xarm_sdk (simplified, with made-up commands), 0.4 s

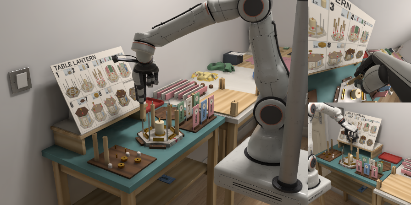R 609 49 191, 0 0 -100, 65 -76 -1, 7, tips 22 50 177, 34 78 178, 9 79 178, -14 61 80, -31 59 75. Base. Camera -338 1160 720, 58 -73 -35, -79 -61 -3
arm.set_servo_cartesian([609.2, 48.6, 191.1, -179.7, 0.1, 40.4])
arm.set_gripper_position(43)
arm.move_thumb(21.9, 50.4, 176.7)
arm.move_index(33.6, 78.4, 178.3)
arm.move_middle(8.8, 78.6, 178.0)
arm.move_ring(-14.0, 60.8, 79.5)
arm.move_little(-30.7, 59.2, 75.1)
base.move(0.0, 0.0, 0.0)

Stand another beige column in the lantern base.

arm.set_servo_cartesian([608.9, 49.3, 126.5, -179.8, -0.1, 40.4])
arm.set_gripper_position(0)
arm.move_thumb(22.0, 57.4, 175.0)
arm.move_index(32.8, 74.7, 177.0)
arm.move_middle(8.7, 75.4, 176.7)
arm.move_ring(-14.3, 61.0, 78.7)
arm.move_little(-29.8, 59.2, 75.7)
